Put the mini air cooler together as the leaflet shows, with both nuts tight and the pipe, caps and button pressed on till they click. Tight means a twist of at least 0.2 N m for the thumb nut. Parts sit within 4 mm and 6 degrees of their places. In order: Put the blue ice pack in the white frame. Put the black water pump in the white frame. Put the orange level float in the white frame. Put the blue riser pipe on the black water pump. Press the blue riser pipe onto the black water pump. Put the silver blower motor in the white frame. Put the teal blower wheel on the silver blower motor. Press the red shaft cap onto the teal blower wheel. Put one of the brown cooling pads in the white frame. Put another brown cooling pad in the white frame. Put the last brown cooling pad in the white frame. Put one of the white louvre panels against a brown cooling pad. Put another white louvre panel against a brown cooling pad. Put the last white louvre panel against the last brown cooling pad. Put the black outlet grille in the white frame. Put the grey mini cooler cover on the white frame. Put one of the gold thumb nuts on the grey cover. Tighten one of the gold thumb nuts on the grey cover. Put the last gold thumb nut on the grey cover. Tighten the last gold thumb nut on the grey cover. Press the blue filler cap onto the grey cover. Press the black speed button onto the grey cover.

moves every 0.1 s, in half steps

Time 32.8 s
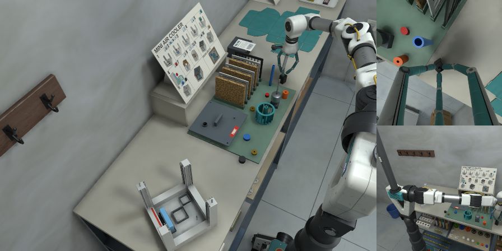C551 R613789565500600500546500589017t500484700i513507700m488507700e647683487

R502514495t500506500i495497500m505497500
R500506496t500506500i495497500m505497500
R502502495t500506500i495497500m505497500
Rt500506500i495497500m505497500
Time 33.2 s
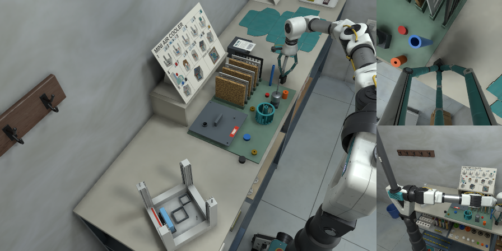C551 R613791566500600500546500589005t500491700i508504700m492504700e646684487

R501498493t500502499i498499499m503498499
Rt500506497i492496496m508495496
Rt500510496i487493494m513492494
Rt500511495i485491493m515492493
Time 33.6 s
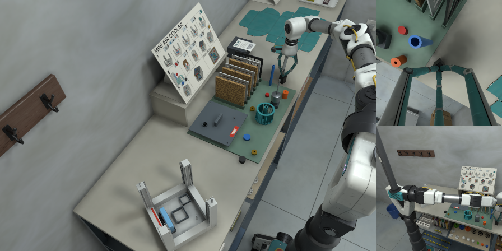C551 R613791565500600500546500589003t500492699i507504699m493504700e646684487

R502492495t500511496
R502468495
R501438493
R497408490
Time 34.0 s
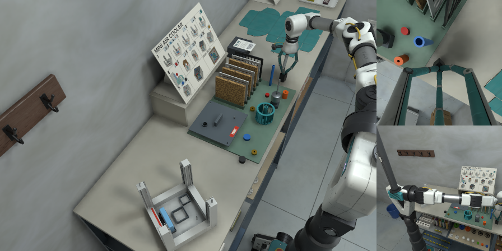C551 R613785565500600500546500589003t500492699i507504699m494504699e648682487

R493396483
R479404466
R463422445
R441442418499502498500
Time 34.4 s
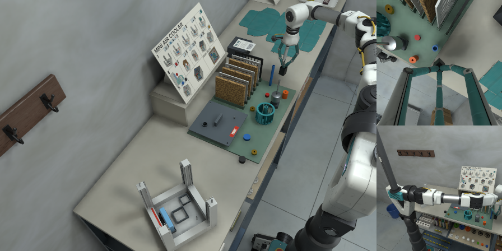C551 R609770560500600501546500589003t500492699i507504699m494504699e656676485

R425456397t500510497i485493494m514491494
R405462374500504500500
R394462358
R385460346498504501500
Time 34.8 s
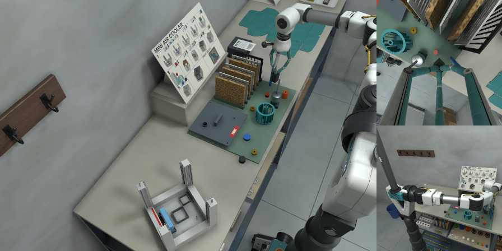C551 R592764539500600502548499588003t500492699i507504699m494504699e662675483

R383458345
R382458344497504499500
R383458345497504499500
R384460344498504501500
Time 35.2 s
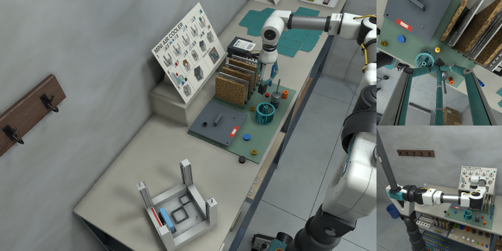C551 R572757513500600501550499587003t500492699i507504699m494504699e657674485

R384460344498504501500
R384460344498504501500
R383460345498504501500
R383460345498504501500
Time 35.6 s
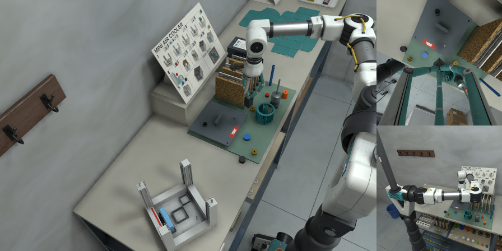C551 R554752490500600501551499586003t500492699i507504699m494504699e643674489

R384458344498504501500
R384458344498504501500
R384458344500504500500
R384460344500504500500
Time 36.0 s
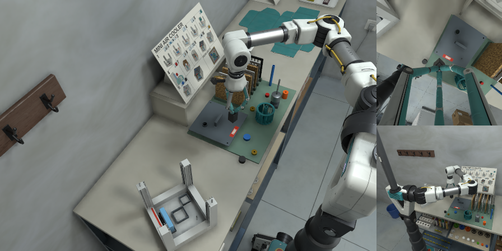C551 R531744461500600501554499584003t500492699i507504699m494504699e618674490

R384460344500504500500
R384460344498504501500
R384460344498504501500
R384460344499504503500
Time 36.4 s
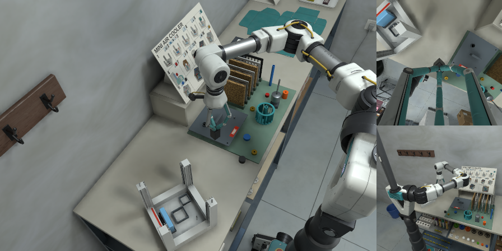C551 R511738434500600500556500583003t500492699i507504699m494504699e588673483

R385460346501504502500
R390460351501504502500
R396466357
R405480370499504503500e399410400
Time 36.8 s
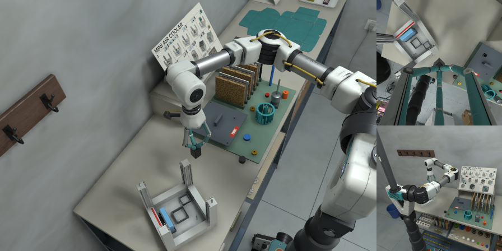C551 R491732409501600501557499582003t500492699i507504699m494504699e562670467

R415502383i484494493m514490493e416422405
R431540408499504503500e437460423
R450582430e446534439
R469620460
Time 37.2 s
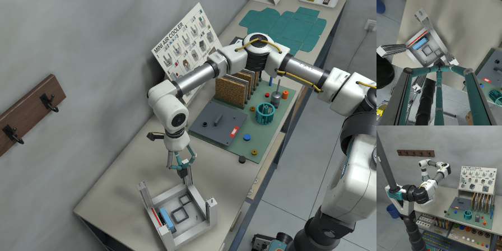C551 R479741393501600500559499581003t500492699i507504699m493504699e548662452

R485642481
R497660495
R501668497i486493494m514492493
R502656499
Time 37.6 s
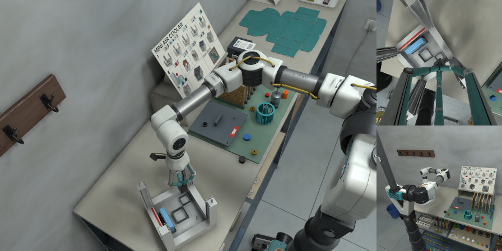C551 R478768393500600500559500581003t500492699i507504699m493504699e545677449

R502630499
R503590496
R503556496
R500528496
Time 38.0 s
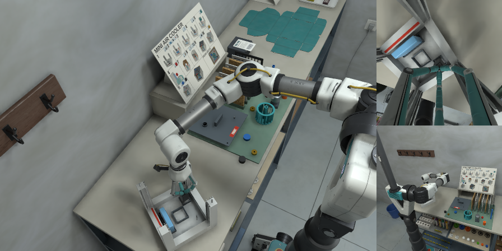C551 R478784393500600500559500581003t500492699i507504699m493504699e545687447

R501512497
hold
hold
hold
R502502499501504502500
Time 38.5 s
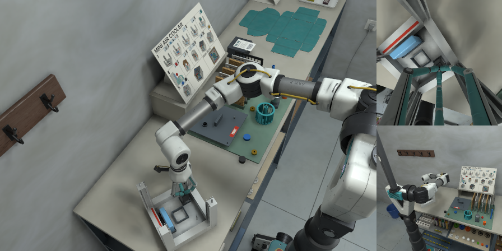C551 R478785393500600500559500581003t500492699i507504699m493504699e545688446

R503506501501508502500
R503508501501508502500
R503508501
R502510499
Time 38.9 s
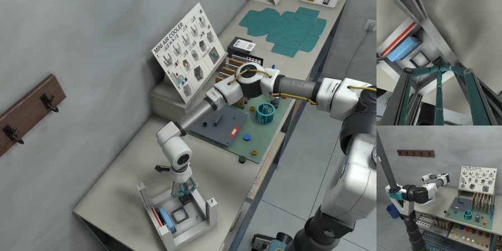C551 R478787393499600500562501578003t500492699i507504699m493504699e545688447

R501512497
R501512497
R501512497
R503508496
